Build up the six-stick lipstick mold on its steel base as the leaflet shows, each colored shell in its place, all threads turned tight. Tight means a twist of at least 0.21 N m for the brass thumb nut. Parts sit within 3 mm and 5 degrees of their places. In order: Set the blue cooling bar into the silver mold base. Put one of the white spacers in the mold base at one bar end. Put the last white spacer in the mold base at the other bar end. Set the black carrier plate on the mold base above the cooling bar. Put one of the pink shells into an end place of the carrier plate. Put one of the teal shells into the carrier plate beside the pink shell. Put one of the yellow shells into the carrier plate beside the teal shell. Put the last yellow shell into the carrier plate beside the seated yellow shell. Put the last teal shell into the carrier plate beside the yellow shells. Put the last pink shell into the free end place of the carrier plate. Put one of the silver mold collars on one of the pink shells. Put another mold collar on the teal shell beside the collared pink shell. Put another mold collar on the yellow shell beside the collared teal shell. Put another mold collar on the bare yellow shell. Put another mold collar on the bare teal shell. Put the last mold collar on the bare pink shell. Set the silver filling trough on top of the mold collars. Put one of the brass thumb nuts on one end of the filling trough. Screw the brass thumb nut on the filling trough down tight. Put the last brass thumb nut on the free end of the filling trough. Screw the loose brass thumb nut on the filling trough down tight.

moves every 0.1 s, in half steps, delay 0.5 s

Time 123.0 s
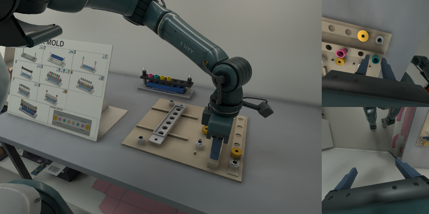C532 R511487221500600500509500600110e478450156 L533596341500600499459499409025e483514392

L500492500
L500482500
L500470500
L498462505
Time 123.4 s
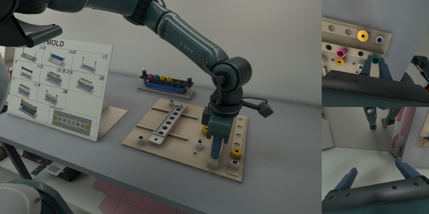C532 R511487221500600500509500600110e478450156 L533596341500600499459499409021e483514392

L493462538
L485468574
L481480596
L478484604
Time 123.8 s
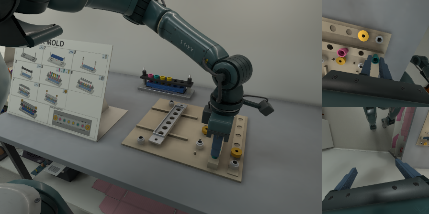C532 R511487221500600500509500600110e478450156 L533595341500600499459499409021e483513392

L479488606
L477488607
L478490609
L478490609
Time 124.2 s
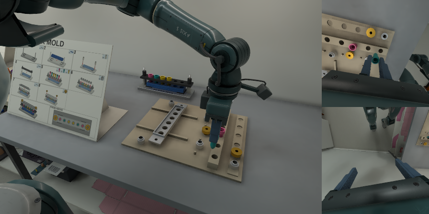C532 R511487221500600500509500600110e478450156 L531587351500600499459499409021e474505396

L479492606
L479492606
L477492607
L477492607
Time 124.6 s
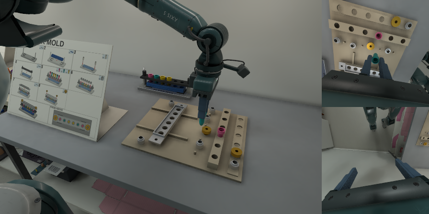C532 R511487221500600500509500600110e478450156 L527585370500600499459499409021e465498399

L478492609
L479494606
L478494604
L477496602
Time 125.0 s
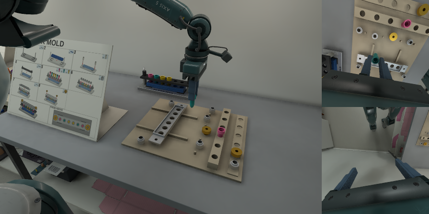C532 R511487221500600500509500600110e478450156 L523583395500600499459499409021e456491399

L481496593
L486498580
L487500566
L489502551
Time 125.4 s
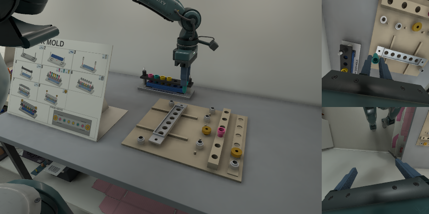C532 R511487221500600500509500600110e478450156 L519581418500600499459499409021e456490399

L493504538
L496506522
L497504511
L499502503502500499500
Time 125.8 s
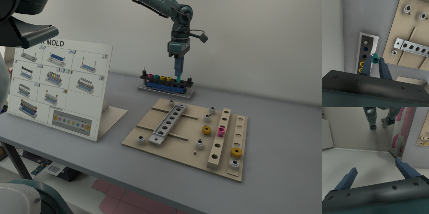C532 R511487221500600500509500600110e478450156 L516581435500600499459499409021e458492399

hold
L500500500
hold
hold
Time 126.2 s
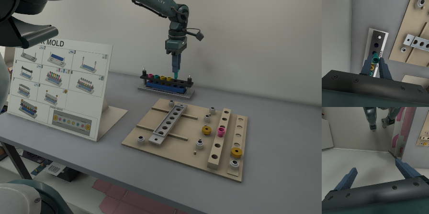C532 R511487221500600500509500600110e478450156 L514582443500600499459499409021e462496399

L500508500
L500518500
L500528500
L499534503
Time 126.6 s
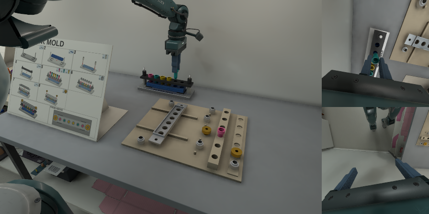C532 R511487221500600500509500600110e478450156 L514582444500600500459500409021e461495399

L500536500
L500532500
L500526500
L501518502
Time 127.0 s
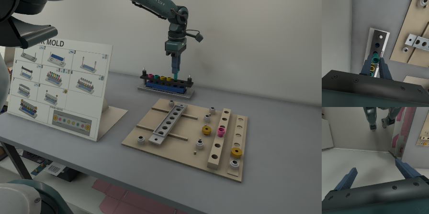C532 R511487221500600500509500600110e478450156 L514584444500600500459500409021e463497399

L500510500
hold
hold
hold
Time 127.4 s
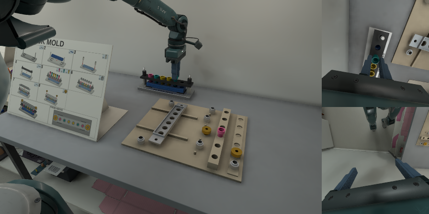C532 R511487221500600500509500600110e478450156 L514591444500600500459500409021e466500399

L500500500500500500513
hold
hold
hold
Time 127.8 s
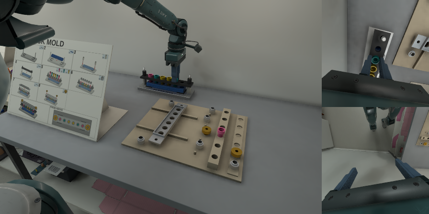C532 R511487221500600500509500600110e478450156 L514593444500600500459500409021e466501398

L500498500
L500488500
L502476495
L506474472
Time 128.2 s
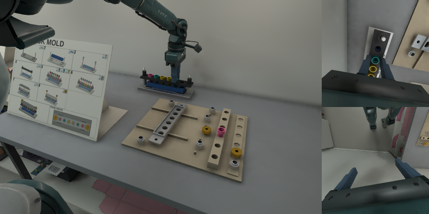C532 R511487221500600500509500600110e478450156 L514593444500600500459500409032e466501398

L512478446
L518486418
L521494403
L522500396498500501500e479486502
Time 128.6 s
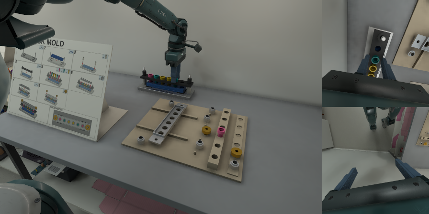C532 R511487221500600500509500600110e478450156 L514592444500600500459500409034e466500398

L522502396
L526502400
L528504399
L534502398
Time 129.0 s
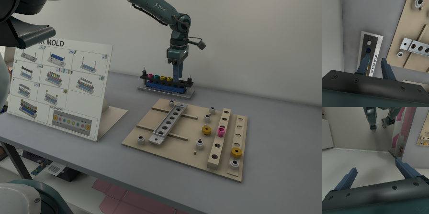C532 R511487221500600500509500600110e478450156 L517587431501600500459500409034e459493399

L538502401
L544502402
L544504404
L546504408
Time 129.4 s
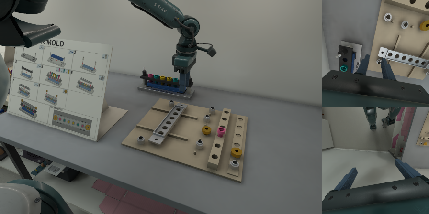C532 R511487221500600500509500600110e478450156 L521587410500600500459500409034e458492399

L546504412
L542504421
L536504431
L529506444
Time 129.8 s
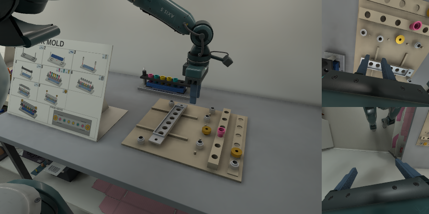C532 R511487221500600500509500600110e478450156 L528588391500600500459500409034e462496399

L524508456e536514488
L516510471e527510490
L511510483
L503508492
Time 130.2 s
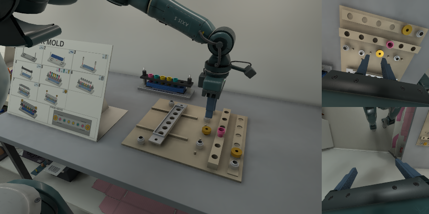C532 R511487221500600500509500600110e478450156 L537589373500600499459499409034e472503397

hold
L500500500
hold
hold
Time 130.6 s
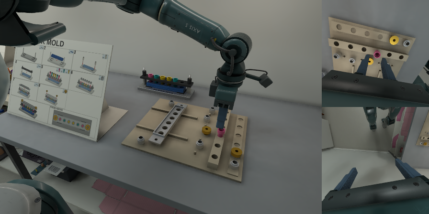C532 R512487221500600500509500600110e478450156 L542590363500600499459499409034e479508394

L500514500
L500526500
L500530500
L500522500
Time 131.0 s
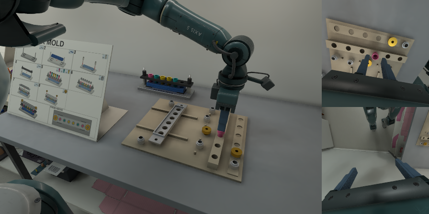C532 R511487221500600500509500600110e478450156 L542591362500600499459499409034e480508394

L500512500
hold
hold
hold
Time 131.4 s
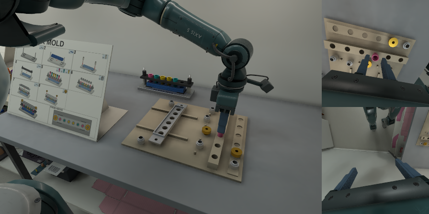C532 R511487221500600500509500600110e478450156 L542593362500600499459499409034e480509394

L500500500500500500482
hold
hold
hold
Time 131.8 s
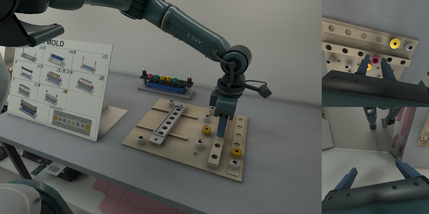C532 R511487221500600500509500600110e478450156 L542596362500600499459499409034e481510393

hold
L500500500500500500494
hold
hold
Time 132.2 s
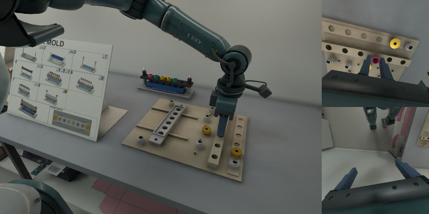C532 R511487221500600500509500600110e478450156 L542596362500600499459499409021e481510393

L500496500
L500488500
L500476500
L500464500
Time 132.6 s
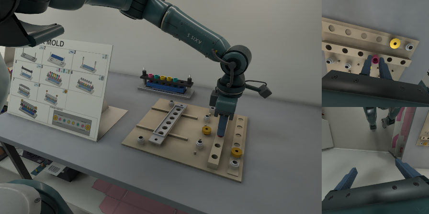C532 R511487221500600500509500600110e478450156 L542596362500600499459499409021e481510393

L493460517
L477462551
L462470579
L455478594
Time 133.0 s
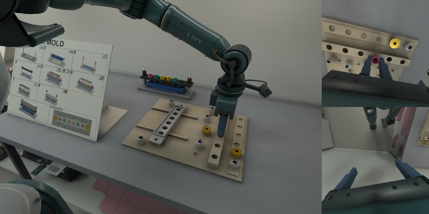C532 R511487221500600500509500600110e478450156 L542596362500600499459499409021e480510393

L455486598
L456488600
L457490604
L462490604
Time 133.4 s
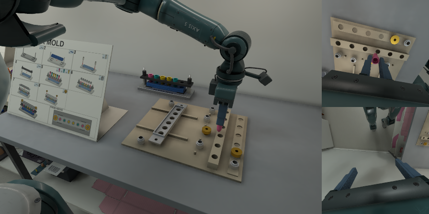C532 R512487221500600500509500600110e478450156 L540588366500600499459499409021e476506396

L468490607
L473490607
L477490607
L483490604
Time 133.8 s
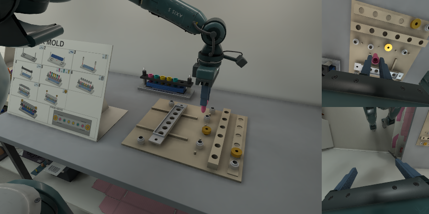C532 R511487221500600500509500600110e478450156 L531584389500600499459499409021e462495399

L485490601
L489492590
L490496575
L491502561
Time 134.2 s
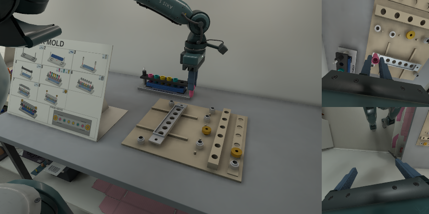C532 R511487221500600500509500600110e478450156 L525582409500600499459499409021e459493399

L495506546
L497508529
L499508516
hold
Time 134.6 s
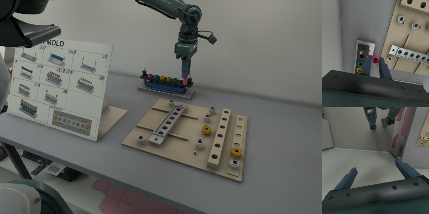C532 R511487221500600500509500600110e478450156 L522580430500600499459499409021e461494399

hold
hold
hold
hold
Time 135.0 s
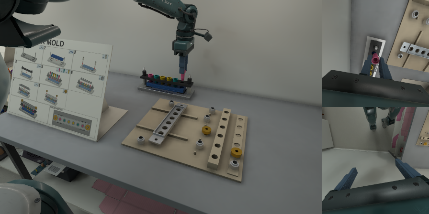C532 R511487221500600500509500600110e478450156 L521581440500600499459499409021e465498399

L500508500
L500518500
L500528500
L500534500
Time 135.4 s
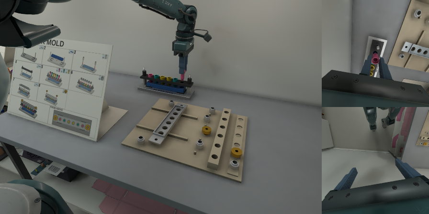C532 R511487221500600500509500600110e478450156 L521582440500600499459499409021e465498399

L500536500
L500534500
L501526502
L500518500
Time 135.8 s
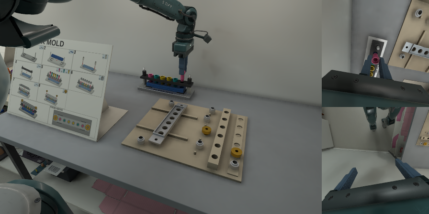C532 R511487221500600500509500600110e478450156 L521583440500600499459499409021e466499399

L498508501
hold
hold
L500502500500502500513
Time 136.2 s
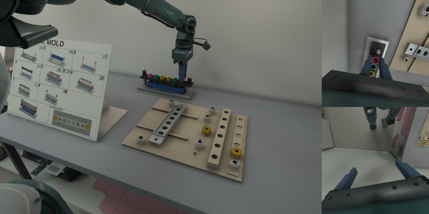C532 R511487221500600500509500600110e478450156 L521590440500600499459499409021e469502398

hold
L500500500500500500500
hold
hold
